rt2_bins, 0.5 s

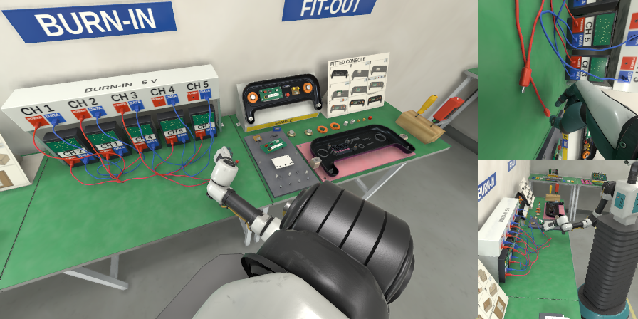R 427 -454 38, -4 -72 -70, 100 -5 0, 11, tips 15 29 124, 15 65 126, 7 44 74, -10 40 66, -21 39 60. Base. Head -49 49. Camera 53 -63 688, 42 -50 -76, -75 -66 2

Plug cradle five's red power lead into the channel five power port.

0 127 116 109 128 128 128 247 128 132 127 128 123 128 128 128 128 128 128 128 128 128 128 128 128 128 128 128
